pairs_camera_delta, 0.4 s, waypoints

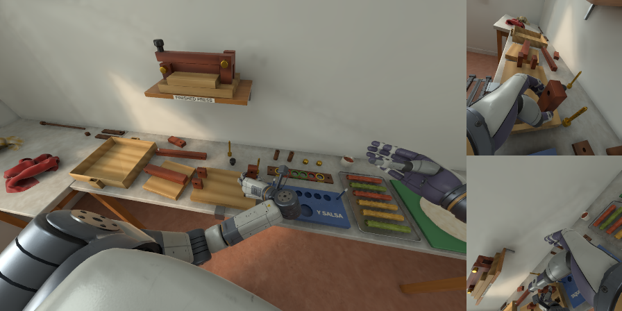R 351 -7 383, -76 -40 52, 65 -32 69, 96, tips 15 -12 123, 21 106 124, 4 106 125, -13 107 122, -28 104 102. L 77 91 674, 6 -19 98, 100 6 -5, 34, tips 13 -21 124, 25 -69 125, 6 -70 126, -10 -43 56, -22 -42 51. Base. Head 26 46. Camera 636, 0 -70 -71

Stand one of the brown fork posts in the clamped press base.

R: position x=+0 y=+0 z=+0 | L: position x=+0 y=+8 z=+8 rotation rx=+0.1 ry=+0.4 rz=-0.4 grip=-15 thumb thumb_x=+5 thumb_y=-37 thumb_z=-13 index index_x=-2 index_y=+17 index_z=-5 middle middle_x=-1 middle_y=+19 middle_z=-7 ring ring_x=+0 ring_y=+0 ring_z=+0 little little_x=+1 little_y=+2 little_z=+1 | base forward=+0 left=+0 turn_left=+0.0
